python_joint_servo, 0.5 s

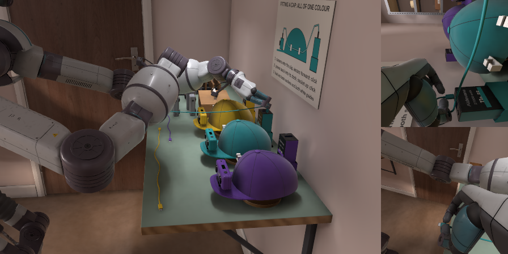R joints 97 26 -61 99 107 -84 -13, 590 85 168, -43 -1 -90, -1 100 0, 0, tips 25 44 134, 28 70 136, 9 56 79. L joints 94 21 -43 60 85 -41 -98, 1076 67 170, 84 -13 -52, 5 98 -18, 5, tips 24 -41 133, 26 -76 135, 8 -55 93. Torso joints 403. Base. Camera 669 -1065 573, 9 92 -39, 100 -9 0
right.servo_j([1.702, 0.448, -1.060, 1.724, 1.873, -1.467, -0.219])
right.gripper.move(0.000)
right.move_thumb(0.025, 0.044, 0.134)
right.move_index(0.028, 0.070, 0.136)
right.move_middle(0.009, 0.056, 0.079)
left.servo_j([1.635, 0.364, -0.758, 1.054, 1.485, -0.715, -1.704])
left.gripper.move(0.005)
left.move_thumb(0.024, -0.041, 0.133)
left.move_index(0.026, -0.076, 0.135)
left.move_middle(0.008, -0.055, 0.093)
torso.move(0.403)
base.move(0.000, 0.000, 0.000)

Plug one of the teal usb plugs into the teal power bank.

right.move_thumb(0.025, 0.050, 0.131)
right.move_index(0.028, 0.066, 0.133)
left.servo_j([1.676, 0.324, -0.723, 0.934, 1.595, -0.825, -1.792])
left.move_thumb(0.025, -0.040, 0.133)
